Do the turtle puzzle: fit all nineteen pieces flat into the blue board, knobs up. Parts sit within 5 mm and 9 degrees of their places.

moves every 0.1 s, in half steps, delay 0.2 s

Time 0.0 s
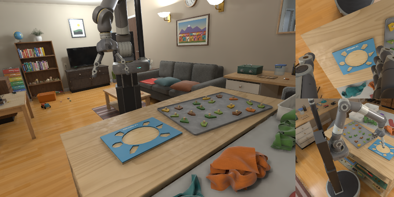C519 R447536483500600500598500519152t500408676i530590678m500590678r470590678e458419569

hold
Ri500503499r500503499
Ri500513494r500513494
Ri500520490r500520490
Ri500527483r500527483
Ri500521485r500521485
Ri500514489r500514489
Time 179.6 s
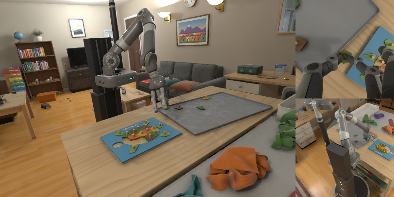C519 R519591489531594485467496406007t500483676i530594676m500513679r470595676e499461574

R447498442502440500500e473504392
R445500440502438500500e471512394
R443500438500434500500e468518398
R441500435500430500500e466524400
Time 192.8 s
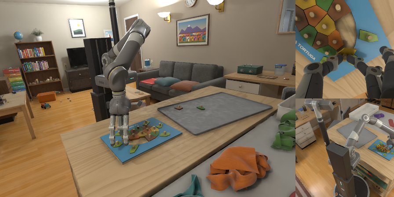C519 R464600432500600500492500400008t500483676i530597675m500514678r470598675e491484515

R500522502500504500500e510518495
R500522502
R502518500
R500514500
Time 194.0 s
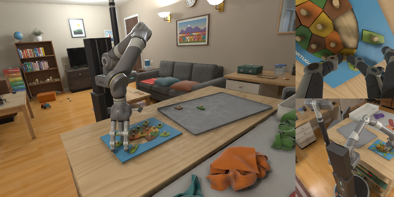C519 R464608432500600500490500400008t500483676i530601673m500514678r470602673e492488513

Rt500501500m500498500
Rt500499500m500501500
Rt500498500m500502500
Rt500497500m500503500
Rm500502500
R500498500t500496500m500503500
R500484500t500496501
R502466504t500497500i500507496r500506496
R511454517500506500500i500514492m500501500r500514491
R527452534502512500500i500515490r500517489
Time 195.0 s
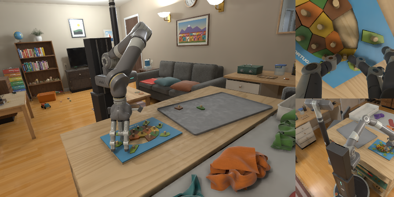C519 R464607432500600500490500400017t500479676i530601673m500519678r470602673e492488513

R551460560502522500500i500514490r500515490e535472567
R571470583500530502500i500510492r500509493e551478590
R584480598500534502500i500507494r500505496e554482604
R587488603502536500500e551488608
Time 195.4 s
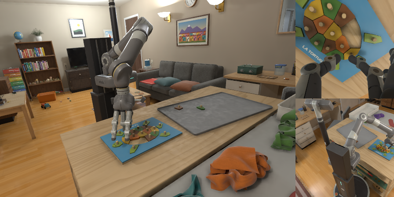C519 R470597440501600500480500402019t500478676i530617663m500520678r470619661e496481523

R587494605502536500500i500502498e545496611
R589500605502536500500e539504613
R589502605502536500500e533510614
R587500603502536500500e527514614
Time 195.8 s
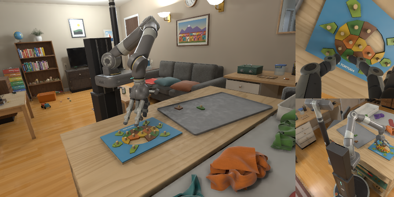C519 R489594462500600499455499411019t500478676i530624657m500520678r470625657e507477548

R587500603502536500500e521518615
R587502605502536500500e513522613
R589502603502536500500e507528610
R587502603502536500500
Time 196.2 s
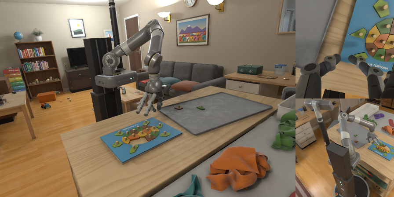C519 R509594486500600499431500427019t500478676i530624657m500520678r470624657e514480574

R587502603502536500500
R587504603502536500500
R584508598500534500500e489544589
R575512588500530500500e490546575
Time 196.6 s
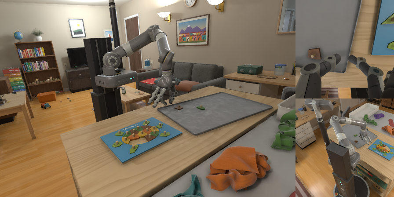C519 R529594509500600500413500450019t500477676i530624657m500520678r470624657e514487599

R556516568502522498500e492536551
R536518543502514498500
R518512519502508498500
hold
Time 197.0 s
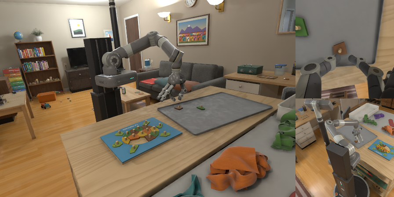C519 R545597528499600499404499471019t500477676i530624657m500520678r470624657e511497616

hold
hold
R500522494
R501542488
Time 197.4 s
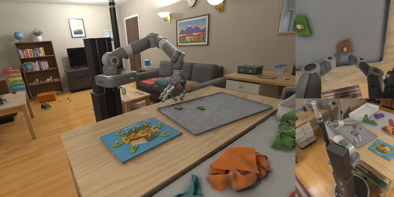C519 R547598531500600500403500474019t500477676i530624657m500520678r470624657e511498618

R503542488
R502534496m500499500
R500524498t500501500
R500516500t500504500m500496500
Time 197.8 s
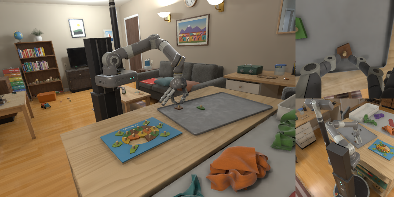C519 R547605529500600500403500474019t500477676i530624657m500520678r470624657e514502615

R500508500t500505500m500495500
R498504500t500505500m500495500
Rt500505500m500495500
R500500500t500499500m500498500
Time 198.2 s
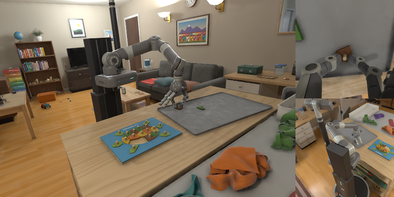C519 R547609529500600500403500474013t500480676i530624657m500516678r470624657e515505615

Rt500503499i500499501m500494498
Rt500507497i500495504m500489495r500496503
R500498500t500510496i500493506m500485493r500492507
R500488500i500492506m500486494r500493506
R498472498500498500500t500510496i500492506r500492506
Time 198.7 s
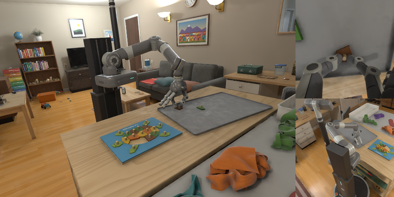C519 R547609529500600500403500474008t500482676i530623658m500513678r470623658e515505615

R489460485500488500500i500492506r500491506
R477456468500476502500i500492505r500493505
R461462443500458502500i500492505r500492505e502452454
R448470424500444500500i500492505r500492505e505446431
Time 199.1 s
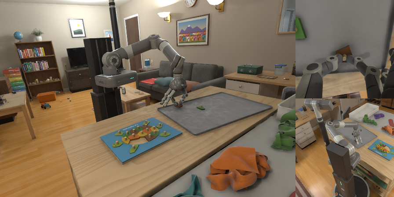C519 R546604528501600500404501470007t500483675i530613666m500513678r470612667e514500614

R437480411500434500500i500492505e503440413
R432488405500430500500i500492504r500495503e500444402
R432494403500428500500i500492504r500496502e498452396
R434496405500426502500
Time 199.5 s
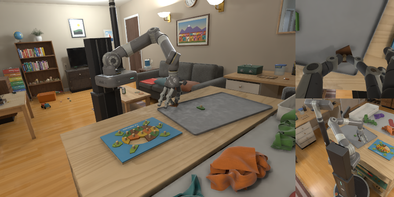C519 R536597512500600500424500435007t500483675i530603672m500513678r470604672e514488600

R432498405500426502500
R432500405500428500500i500498501r500498501
R432498403498428500500e476474396
R432498405498428500500e472480400
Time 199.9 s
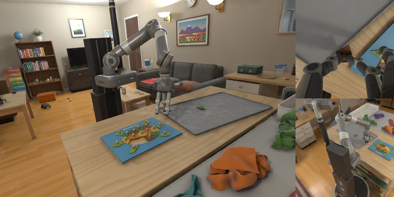C519 R521596491500600501471501404007t500483675i530596676m500513678r470600674e512478575

R434498405500428500500e464484399
R432498403500428500500e458488399
R432500403500428500500e454492403
R434500405498428498500e450496406
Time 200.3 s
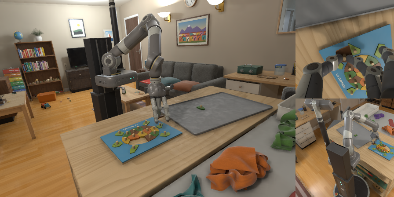C519 R506596469500600501527501404007t500483675i530595676m500513678r470598675e505473551

R434500405498428498500e449502410
R432502405498428500500
R435508409498432500500
R441510418500438500500
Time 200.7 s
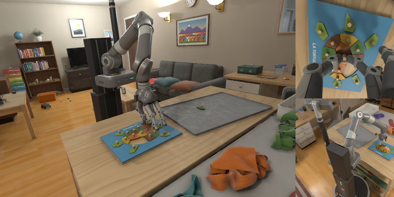C519 R491596448500600501574500433007t500483675i530595676m500513678r470598675e494472529

R457514439500454500500
R473516460498470498500
R488510481498486498500
R496504494498496500500
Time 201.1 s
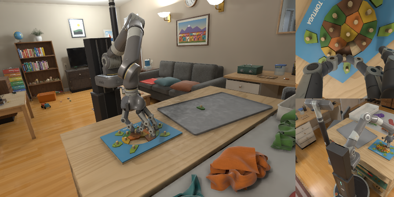C519 R478599430500600501596501473007t500483675i530595676m500513678r470598675e482476513

hold
hold
hold
hold
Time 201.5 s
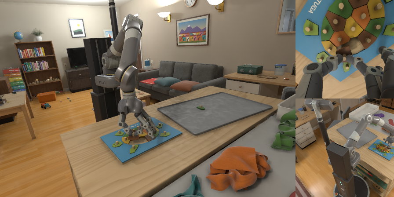C519 R476600428500600500598500480007t500483675i530595676m500513678r470598675e481478510

R502510504
R504522506500498500500e510512499
R502524504
R500518500
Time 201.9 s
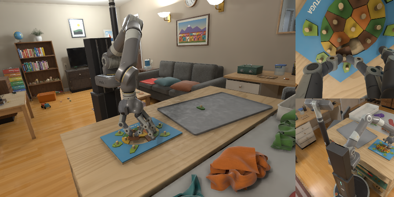C519 R477602428500600500598500480007t500483675i530595676m500513678r470598675e481478510

R500514500
R500512500
R500510500500502500500
R498508498
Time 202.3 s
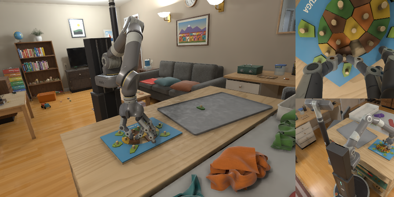C519 R477606428500600500598500481007t500483675i530595676m500513678r470598675e482480509

R498506498500502500500
R498506498
hold
hold
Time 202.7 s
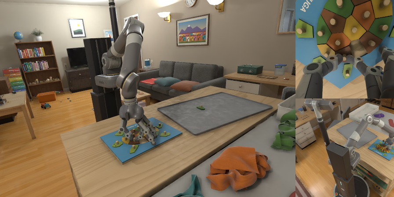C519 R477608428500600500598500479007t500483675i530595676m500513678r470598675e482482508

hold
Rt500505498m500493497
Rt500501500m500499500
Rt500498500m500501500
Rt500497500m500502500
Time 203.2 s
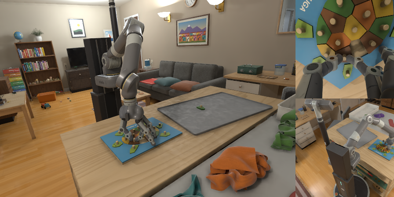C519 R476608428500600500598500479007t500483675i530595676m500514678r470598675e482482508

hold
hold
R500490500t500498500i500505497m500504500r500505497
R500474500i500516491r500515491
R509460507500498500500i500520488r500519487
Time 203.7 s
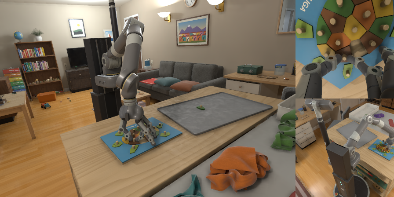C519 R476608428500600500598500479013t500480675i530595676m500516678r470598675e482482508

R524454520500492500500t500499500i500519488m500502500r500516489
R547456540500484500500i500514490r500512491
R573464562500476500500r500508494e525460560
R590474577500470502500i500506495e532464568
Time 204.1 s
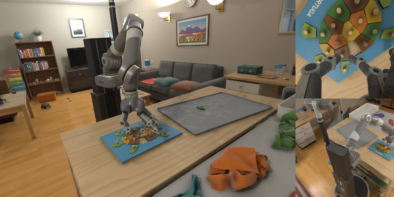C519 R480599431500600500599500483018t500478676i530617663m500520678r470618662e482476512

R601484586500466502500r500502498e529470566
R603492588502464500500e527476564
R603498588502464500500
R605500588500464500500r500503497
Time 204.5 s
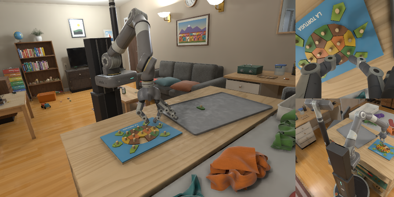C519 R501594448500600499600500507019t500478676i530624658m500520678r470623658e487468526

R605500588500464500500
R603500588502466500500e526498552
R605500588502466500500
R605500588500464500500
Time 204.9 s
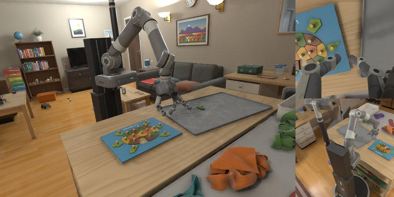C519 R524594468500600500594500535019t500478676i530624657m500520678r470622659e492464539

R604500590500464500500
R603500588500464500500e527512542
R603500588500464500500e529518542
R606502590502464500500e529522538
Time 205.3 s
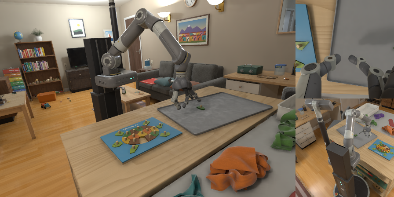C519 R547594488500600500581500559019t500478676i530624657m500520678r470622659e498465549

R603502588502466498500e531526534
R601506584500466498500
R595510581500468500500
R580514568500474500500
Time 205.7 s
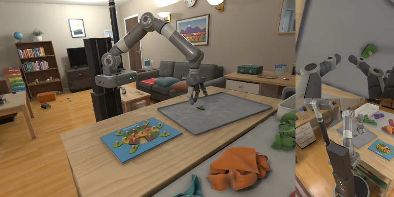C519 R570594507500600500562500579019t500478676i530624657m500520678r470622659e505470558

R556516546500482498500
R530514528502488498500
R511506509
hold
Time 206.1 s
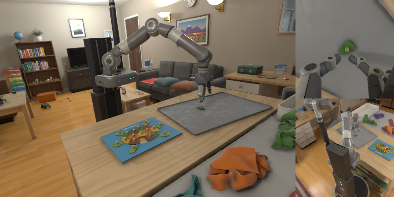C519 R586598521499600500546501589019t500478676i530624657m500520678r470622659e511478562

hold
hold
R494522502
R488542505
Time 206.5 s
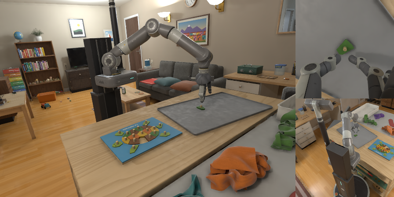C519 R587598521500600500545500589019t500478676i530624657m500520678r470622659e512479562

R490544505
R494534502m500499500r500502498e508514505
R498524500r500504497
R500516500t500504500m500496500r500503497
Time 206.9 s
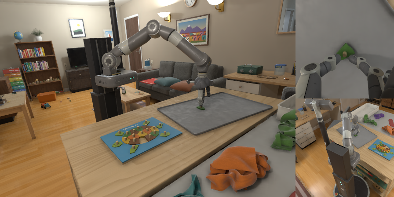C519 R585606522500600500546500589019t500478676i530624657m500520678r470622659e513481562

R500508500m500495500r500502498
R498504500t500504500m500495500
Rt500504500m500495500
Rt500504500m500495500
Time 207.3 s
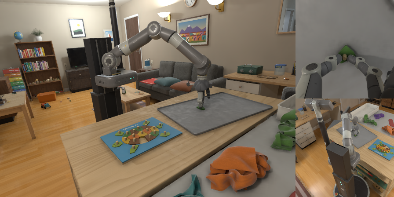C519 R585609522500600500546500589012t500481676i530624657m500516678r470625657e514484562

Rt500502499i500499501m500495498r500499501
Rt500505497i500494505m500490495r500494505
R500500500t500508496i500493506m500485493r500493506
R500488500i500492506m500487494r500492506
R498472498500502500500t500509497i500492506m500487495r500492506
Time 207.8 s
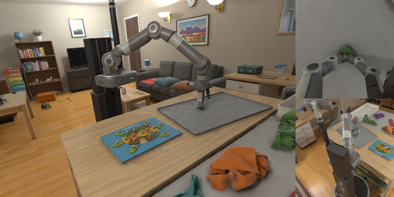C519 R585609522500600500546500589008t500482676i530623659m500514678r470623658e514484562

R487460489500510500500i500492506r500492506
R474456476500522500500i500492505r500492505
R456460457500540500500i500492505m500486494r500492505
R439468443500556500500i500492505r500492505
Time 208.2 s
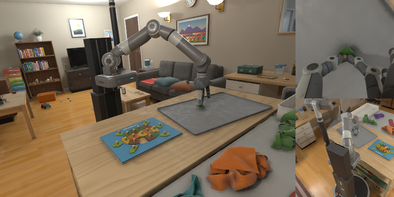C519 R584604521500600500548500587007t500483675i530613666m500513678r470613666e513480563

R428478433500564500500i500492505r500492505e482474495
R424488430500568502500i500492504r500492505e486482495
R424494430500570502500e489488489
R424498428500570500500i500495502r500497501e491492485
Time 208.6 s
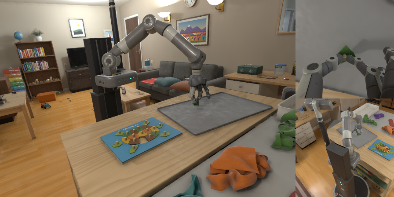C519 R571597509501600500578500562007t500483675i530603672m500513678r470603672e507473562

R422500428500570500500e493496483
R422500428500570502500e496500480
R424500428500570502500i500498501r500497501e498504478
R424500428500570500500e498506476
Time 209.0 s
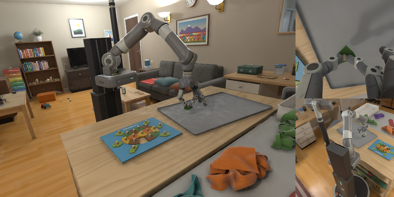C519 R554596494500600500599500512007t500483675i530596675m500513678r470597675e505470558

R422500428500568500500e500510474
R422500428500568502500
R424502430498570502500
R424500430498570500500
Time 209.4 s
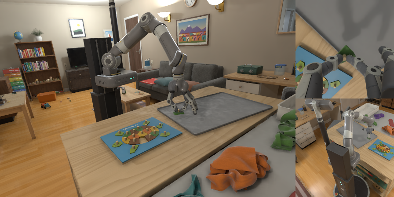C519 R537596477500600500591500459007t500483675i530595676m500513678r470595676e505472553

R422498428500568500500e501522462
R422500428500568500500e503528458
R424502428500570500500e500530456
R424500430498570500500e498532452
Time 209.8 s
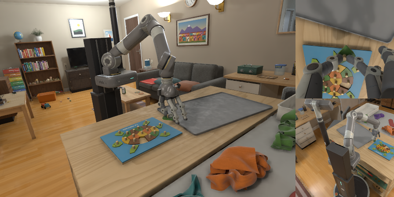C519 R520596462500600500556500417007t500483675i530595676m500513678r470595676e505476545

R422500428498570500500e498536450
R424504428498568500500e496540446
R428508432498564500500e492540444
R433512439498560500500e488540447
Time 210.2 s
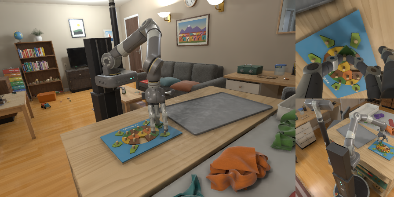C519 R502596446500600500505500400007t500483675i530595676m500513678r470595676e505483534

R448514454500546498500e491536459
R468516470500528498500e494528470
R485510487498514500500e497512488
R496504496
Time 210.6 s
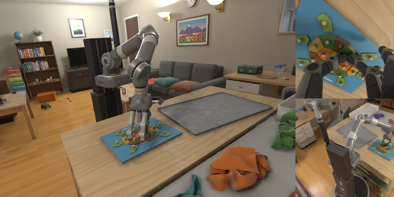C519 R488599432500600501461501408007t500483675i530595676m500513678r470595676e503492522

hold
hold
R500514502500494500500
R498526502500490500500
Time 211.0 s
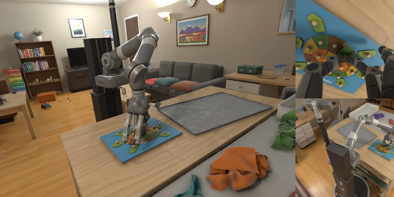C519 R486600430500600500455500411007t500483675i530595676m500513678r470595676e502494521

R498526500
R500520500
R500516500
R500514500
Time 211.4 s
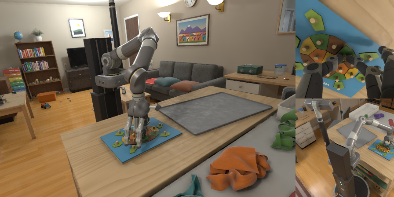C519 R486604431500600500459500409007t500483675i530595676m500513678r470595676e502496520

R500510500
R500508502
hold
R500502500
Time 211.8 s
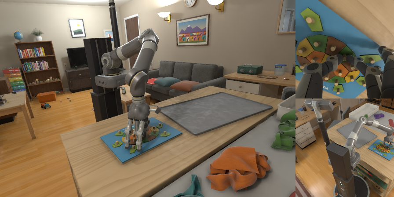C519 R486608431500600500459500409007t500483675i530595676m500513678r470595676e502497519

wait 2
Rt500506498m500490496
Rt500502499m500496499
Rt500499500m500501500
Rt500498500m500502500
Rt500498500
Rm500501500
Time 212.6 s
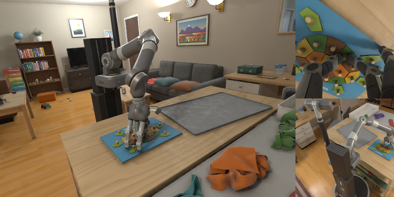C519 R486608431500600500459500409009t500482675i530595676m500515678r470595676e502498519

R500498500t500497500m500503500
R500484500t500497500
R500464500t500498500i500510495m500503500r500510495
R500444500i500517491m500502500r500517491
R500434502i500517490m500502500r500517490e497468514
